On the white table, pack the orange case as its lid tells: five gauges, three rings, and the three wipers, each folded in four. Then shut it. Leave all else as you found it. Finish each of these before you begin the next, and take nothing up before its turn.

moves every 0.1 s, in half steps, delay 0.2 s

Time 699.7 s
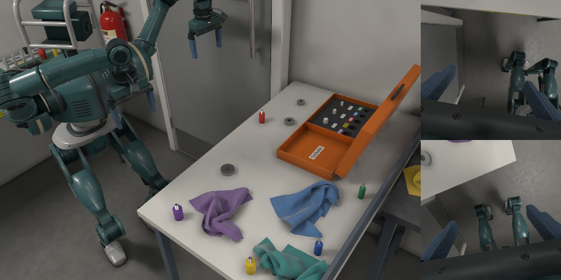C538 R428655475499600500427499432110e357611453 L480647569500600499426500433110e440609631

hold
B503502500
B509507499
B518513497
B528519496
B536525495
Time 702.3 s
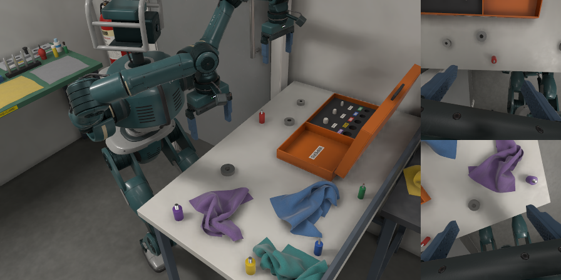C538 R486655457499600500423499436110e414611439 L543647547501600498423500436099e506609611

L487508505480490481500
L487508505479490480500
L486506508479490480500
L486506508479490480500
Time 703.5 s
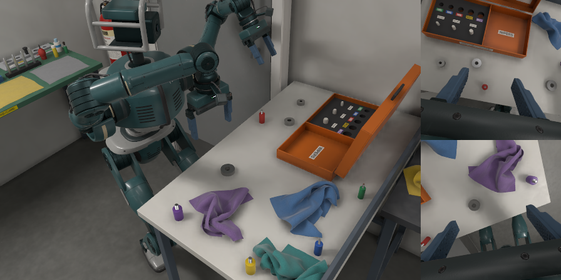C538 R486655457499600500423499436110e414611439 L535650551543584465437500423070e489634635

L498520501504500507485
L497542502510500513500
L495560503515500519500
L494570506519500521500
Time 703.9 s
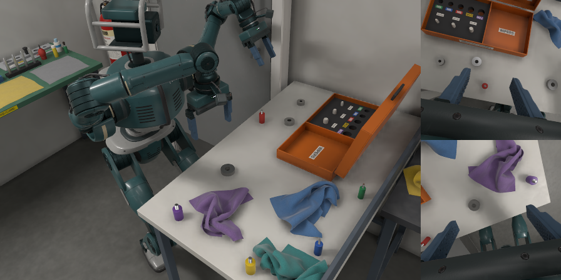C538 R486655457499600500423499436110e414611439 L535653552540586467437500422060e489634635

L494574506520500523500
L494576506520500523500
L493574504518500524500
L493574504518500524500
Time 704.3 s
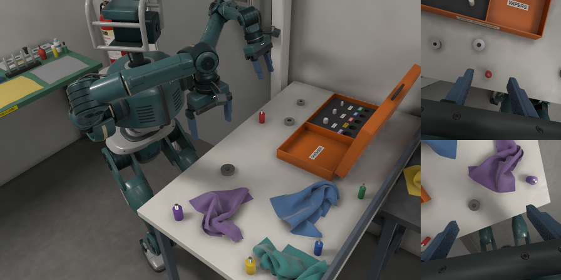C538 R486655457499600500423499436110e414611439 L534668552525595480437500422055e494632633

L493572504520500523500
L491570505520500523500
L496552505514500517500
L498534504509500511500
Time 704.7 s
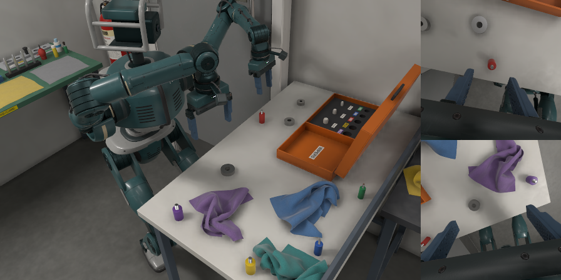C538 R486655457499600500423499436110e414611439 L533685553507600494437500422055e503630628

L498516501
L500504500501500502500
L500500500
hold
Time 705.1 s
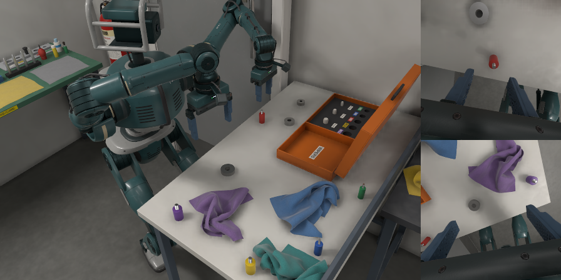C538 R486655457499600500423499436110e414611439 L532691554500600500437500422055e509630625

hold
Le488470491
Le476442482
Le472434475
Le471436473
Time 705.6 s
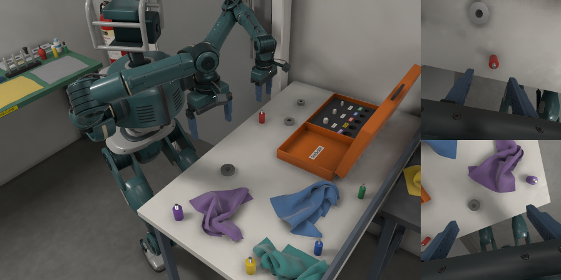C538 R486655457499600500423499436110e414611439 L532691554499600500437500422055e508627624

Le471438468
Le473446469
hold
hold
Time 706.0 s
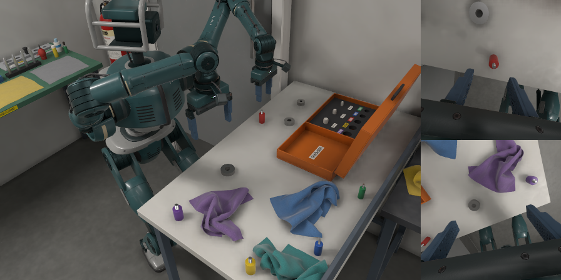C538 R486655457499600500423499436110e414611439 L532691554500600500437500422055e502613618

hold
L497514499500500500487e512512505
L497530499e524526510
L497544499e529524502
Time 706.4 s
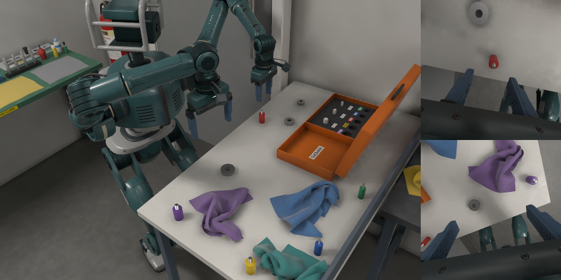C538 R486655457499600500423499436110e414611439 L532692554500600500437500422055e500610616

L496552498
L495556496
L496556498
L497556499
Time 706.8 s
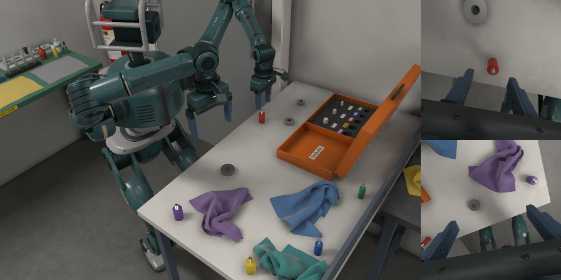C538 R486655457499600500423499436110e414611439 L531702553499600500437500422055e506614617

L496554498
L496542498
L497526499
L499514498
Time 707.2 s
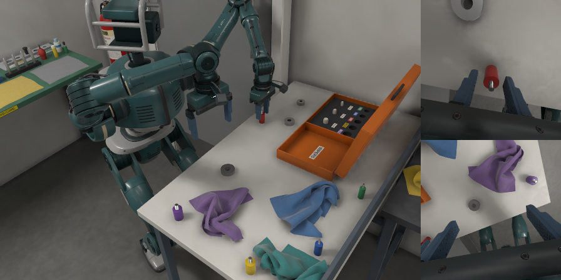C538 R486655457499600500423499436110e414611439 L531714553499600500437500422042e514617614

hold
L503504501500500500500
hold
hold
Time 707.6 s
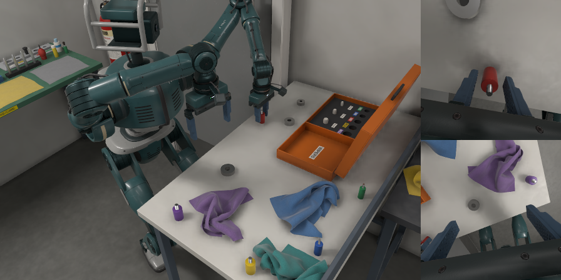C538 R485655456500600500423500436110e414611439 L530716553500600500437500422042e516619613

hold
Le497478483
Le496460468
Le494456462
Le493464467
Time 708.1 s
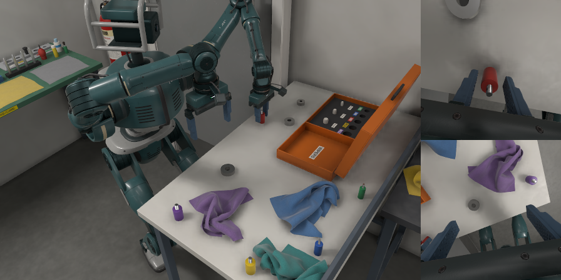C538 R486655457499600500423499436110e414611439 L530716553500600500437500422042e516617611

hold
hold
hold
hold
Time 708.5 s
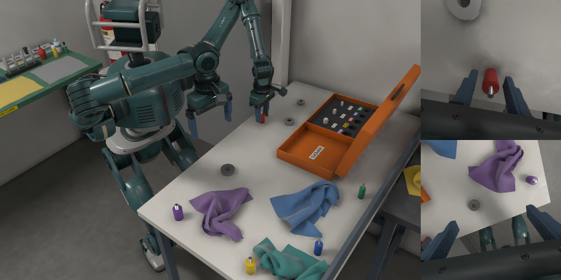C538 R486655457499600500423499436110e414611439 L531716553500600500437500422042e515610605

hold
L498494501500500500470
L495488503
L497490502
hold
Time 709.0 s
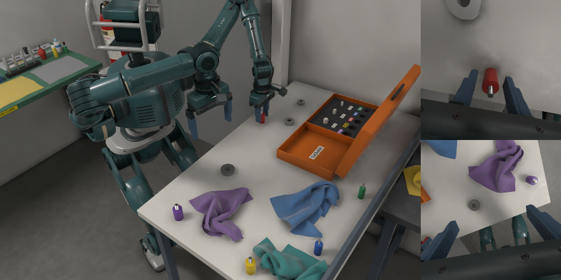C538 R486655457499600500423499436110e414611439 L530716553500600500437500422042e514610605

hold
L500500500
hold
hold
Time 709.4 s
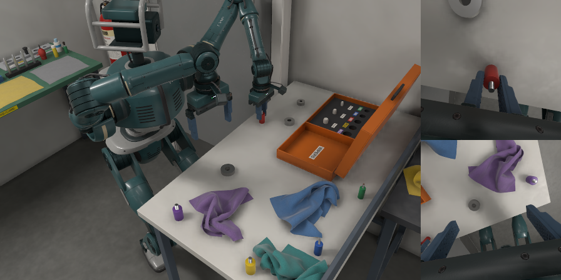C538 R486655457499600500423499436110e414611439 L530715553500600500437500422023e513609606

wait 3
L499478494e490504515
L500456488e482510529
L509444479
L523438468
L540444461
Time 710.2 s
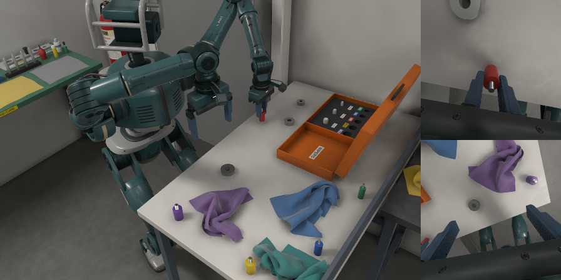C538 R486655457499600500423499436110e414611439 L530710552500600500437500422023e511610609

L554456458
L560462457
L559464458
L545472465e524498470
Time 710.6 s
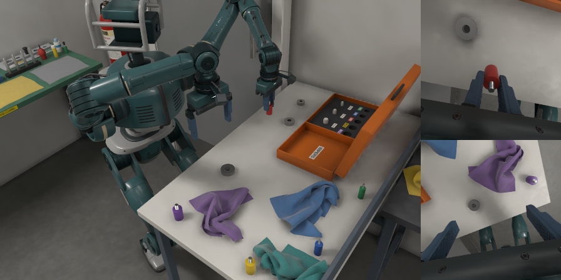C538 R486655457499600500423499436110e414611439 L538698544500600500437500422023e514611607

L529482479e513494479
L515490489
hold
hold
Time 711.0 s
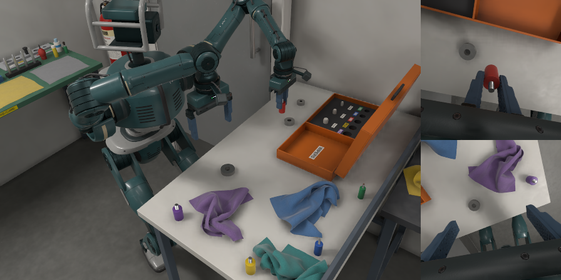C538 R486655457499600500423499436110e414611439 L548692537500600500437500422023e520612601

hold
R479498496 L519500501
R455498489 L539498501
R433496483 L555496499
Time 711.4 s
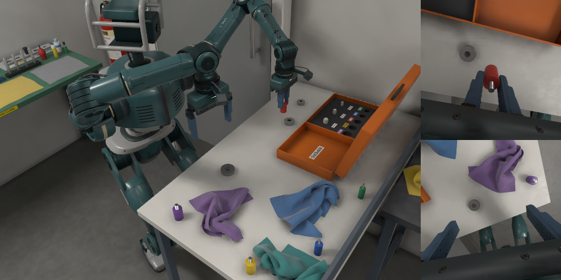C538 R485655457499600500423499436110e414611439 L549691536500600500437500422023e520612601

R420496481 L564496500
R416496481e418500477 L571498499
R417496480 L571498499
R417496478 L572496501
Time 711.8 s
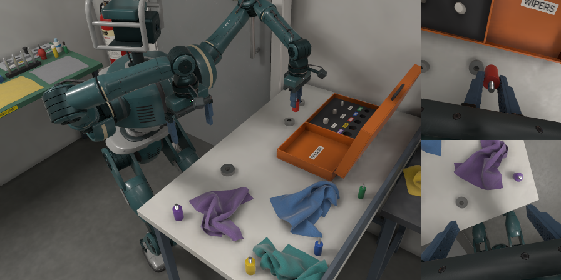C538 R470654453500600500423500436110e401611433 L562691536500600500437500422023e524614599

R416496481 L572496501e523508471
R416496481 L571498499e522508467
R416496481500500500500 L569496500e523510464
R417496480 L569496500
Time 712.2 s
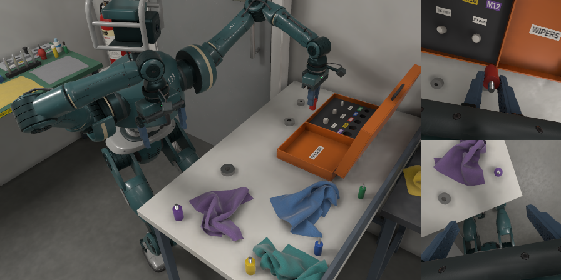C538 R451654448500600500423500436110e383613429 L577690537499600500437500422023e530617593

R417494480 L571496499
R415496479e422528505 L572498501
R417498480 L569498500
R439498486 L553496500
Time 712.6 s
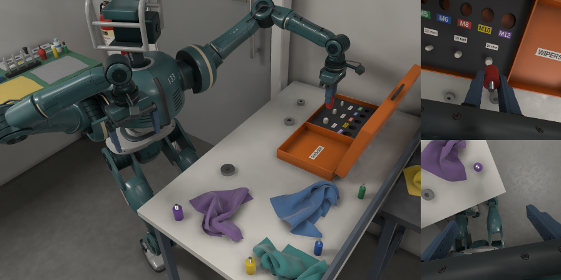C538 R433653444500600500423500436110e365619427 L593689537499600500437500422023e535620585

R460498490 L536498498
R481498495 L518500499
hold
hold
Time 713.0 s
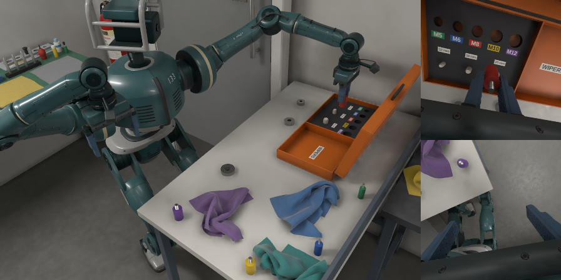C538 R421652441500600500423500436110e353625428 L603689537500600500437500422023e540624576

R500500500
L499500503
L500498504 B500500499
L500498509500498500500 B500500497
L499500514 B500499495
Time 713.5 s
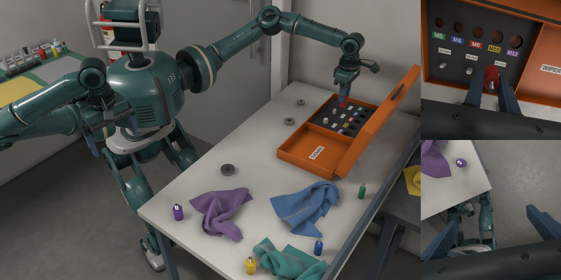C538 R421652441500600500423500436110e352626428 L603689537500600500437500422023e540624576

L497500520500496500500 B501499494
L498498524500496500500 B502500492
L499500531500496500500 B502500490
L500502537501496502500 B502500488
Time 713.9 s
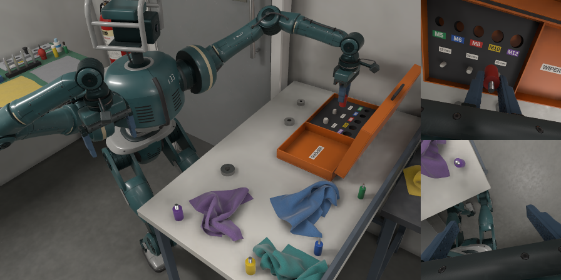C538 R419652441500600500422500437110e351626429 L603689537500600500438500422023e540624576

L498498540500494500500 B502499486
R500500500 L497498543500494500500 B502499484
L495498549500494500500 B503499483
L497500552500492500500e488502539 B503499482
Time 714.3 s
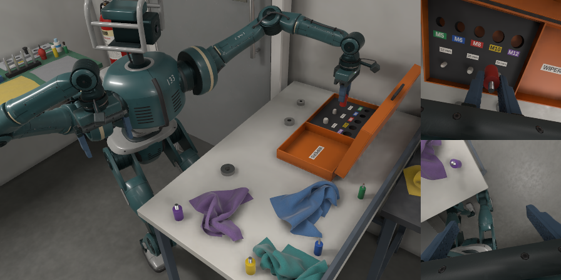C538 R416652440500600500420500441110e348626431 L603689537500600500438500422023e541625578

L497500557500492500500e486502540 B503499481
L494498559500492500500 B503499480
L494498563502492499500 B504500479
L497500564503490501500 B504499478
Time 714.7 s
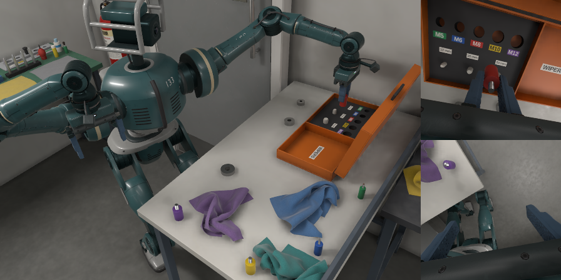C538 R411652439500600500416500445110e342626434 L603689537500600499437499422023e541626579

L497500564501490502500 B504499477
L493500566500490500500 B504499477
L493500568500490500500 B504499476
L495500569500490500500 B504499476
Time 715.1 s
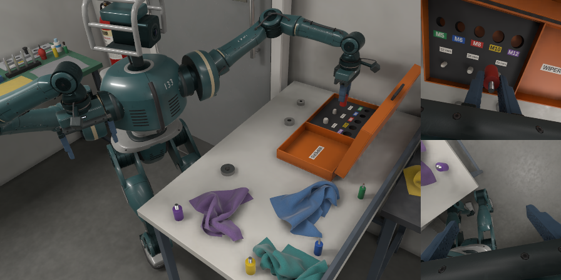C538 R405652438500600500413500451110e336626437 L603689537500600500438500422023e541628580

L495498569502492499500 B504499476
L495498569502492499500 B504499476
L494498567501490502500e475482528 B504499477
L495498565501490502500 B503499477
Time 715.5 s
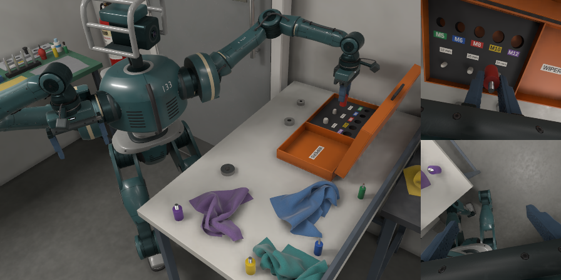C538 R398652438500600500409500458110e330626442 L603689537500600500437500422023e541629579

L495500565500490500500 B503499478
L494500563500492500500 B504499478
L497498559500492500500 B504499479
L497500555500492500500 B503499480
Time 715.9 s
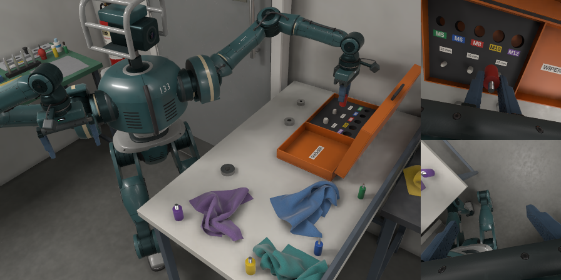C538 R392652438500600500407500464110e324626447 L603689538500600500438500422023e539626575

L497498555500492500500 B503499482
L496498550500494500500 B503499483
L497500543502494499500 B503500484
L498500540502494499500 B502500485
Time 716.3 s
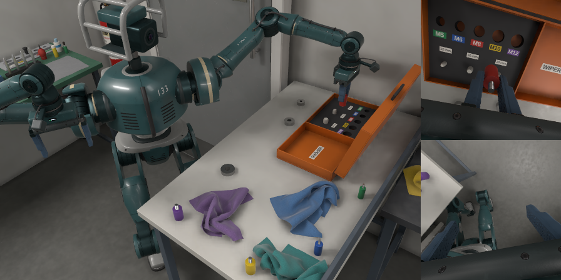C538 R387652439500600500405500470110e319626452 L603689538500600499438499422023e537624572

L498498538500494500500 B502499487
L497498531 B502499489
L499498526500496500500e491492505 B502500491
L500500521 B501500493
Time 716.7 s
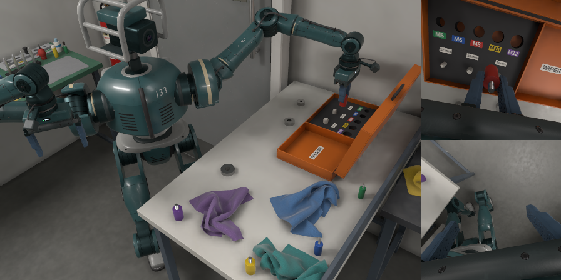C538 R383652439500600500403500474110e316626455 L603689537500600500437500422023e536623570

L500500516500498500500 B501500494
L499500510500498500500
L500500504 B500500498
hold
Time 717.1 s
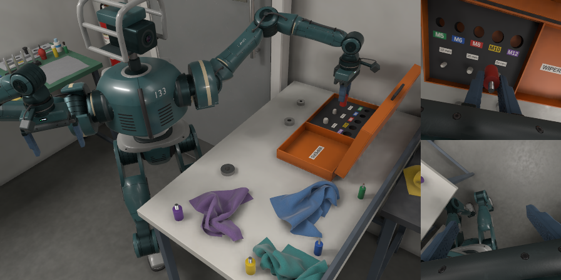C538 R381652439500600500403500476110e314626457 L603689537500600500437500422023e536622568

hold
hold
L510508501
L522516502
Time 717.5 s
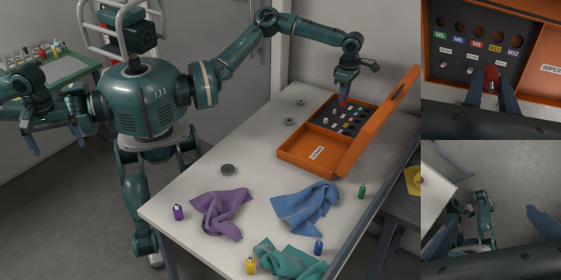C538 R381652439500600500403500476110e314626458 L603689537500600500437500422023e536622568

L533522502
L540526502
L541530504
L541530504
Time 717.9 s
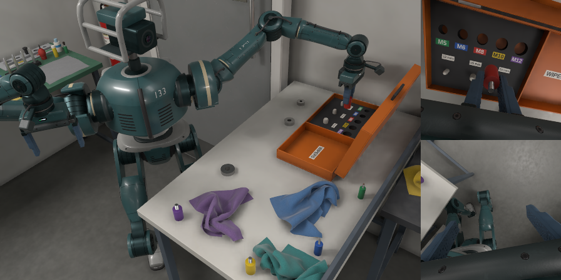C538 R381652439500600500403500476110e314626458 L609692537500600499437499422023e539626566

L539530501
L536530495
L526524492502502499500
L515518494
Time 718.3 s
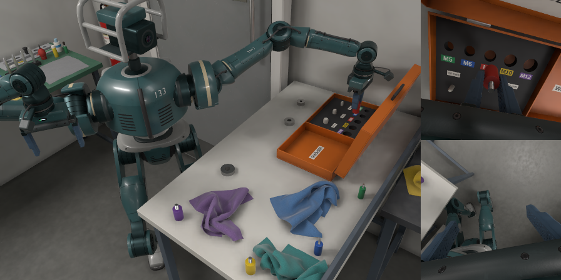C538 R381652439500600500403500476110e314626458 L618699538500600500437499422023e546633561

hold
L502502499
hold
hold
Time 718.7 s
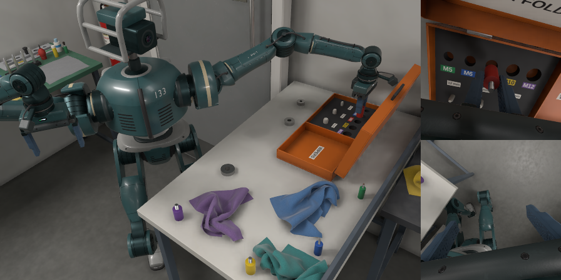C538 R381652439500600500403500476110e314626458 L621703537500600500437500423023e549638557

L499502498
L500506500
L498510501
L498510501498502501500
L498510501
L499510498
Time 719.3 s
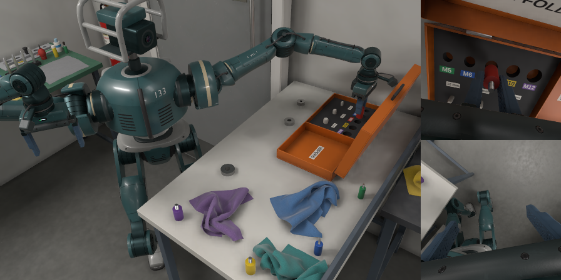C538 R381652439500600500403500476110e314626458 L620704537500600500437500423023e549638557

L499512498
L498512501
L498512501
L500510500
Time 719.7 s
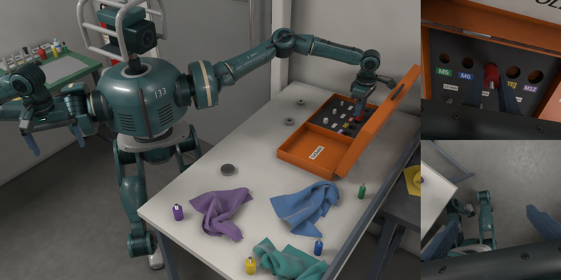C538 R381652439500600500403500476110e314626458 L620706537500600500436499423023e549639557

L500510500
L500510500
L500510500
L500512500
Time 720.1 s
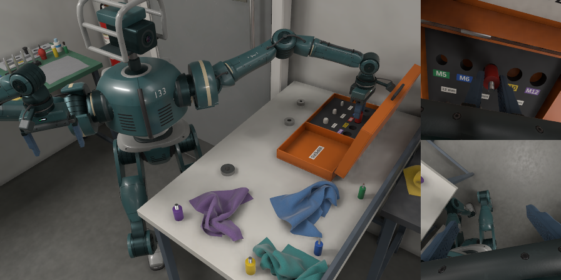C538 R381652439500600500403500476110e314626458 L620709537500600500436499423023e549640558

L500512500
L500510500
L500510500
L500512500
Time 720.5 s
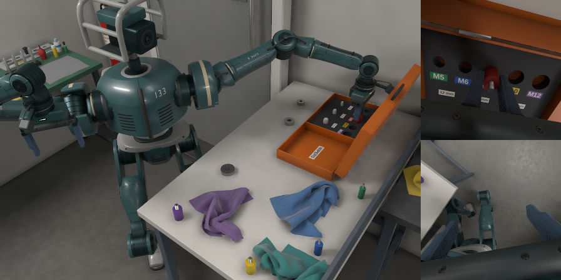C538 R381652439500600500403500476110e314626458 L620711537500600500436499423023e550640557

L500510500
L500508500
L500508500
L500500500
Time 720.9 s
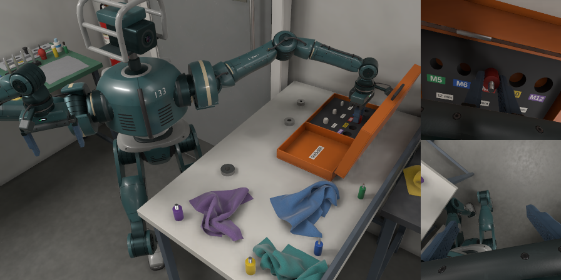C538 R381652439500600500403500476110e314626458 L620714537500600499436499423023e550641557

hold
hold
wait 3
L500500500500500500517
hold
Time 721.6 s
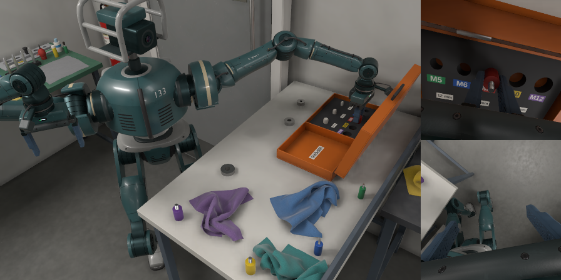C538 R381652439500600500403500476110e314626458 L620714537500600500436499423023e550641557

hold
hold
hold
hold
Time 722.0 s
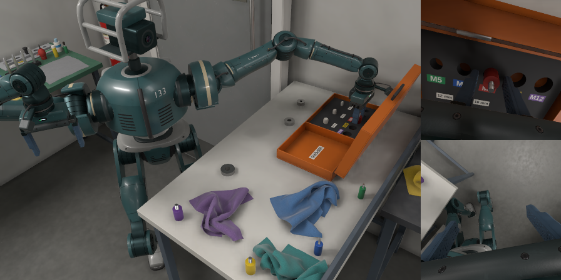C538 R381652439500600500403500476110e314626458 L620714537500600500436499423040e550641557

hold
Le498506505
Le499514510
L500502500e498520513
Le497516511
Le497518511
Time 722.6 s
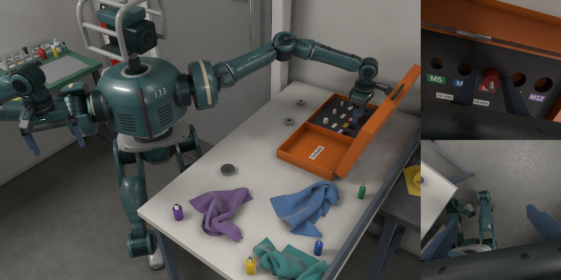C538 R381652439500600500403500476110e314626458 L620713537500600499436499423040e550643558

L500488500500500500510
L499466498
L496440500
L491420496
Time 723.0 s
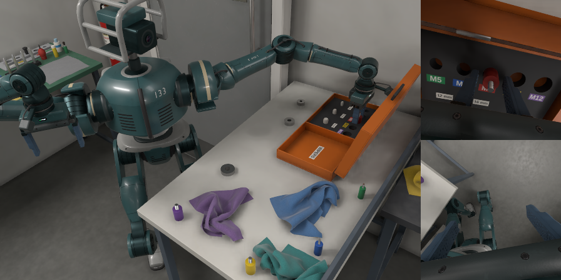C538 R381652439500600500403500476110e314626458 L620713537500600499436499423040e550646560

L475422484500502500500
L452442468500506500500
L433464455500512500500
L423482449500512500500
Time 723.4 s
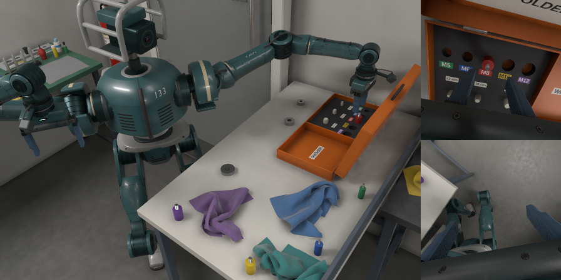C538 R381652439500600500403500476110e314626458 L617697535500600499436499423050e547641563

L419490447500512500500
L418494445498512501500
L418494445498512501500
L421494446499512503500
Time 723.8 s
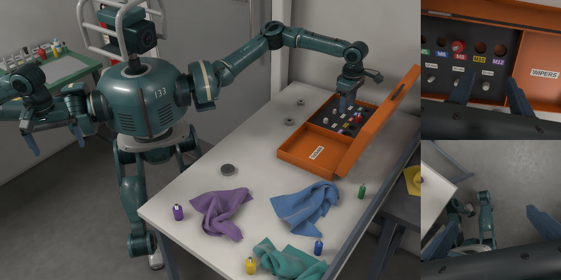C538 R381652439500600500403500476110e314626458 L601692525501600500429501429050e541635570

L421494446499512503500
L419494447500512500500
L418492445500512500500
L420492444498512501500
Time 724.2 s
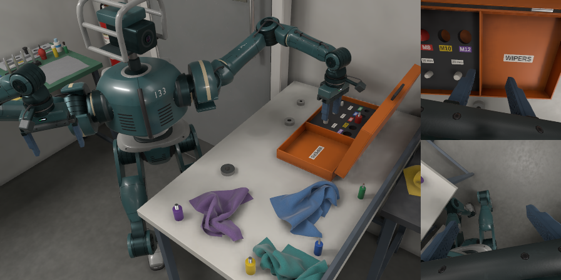C538 R381652439500600500403500476110e314626458 L584690513500600500423500436050e538633572

L421494446499512503500
L419494447501512502500
L419494447500512500500
L421494446498510501500
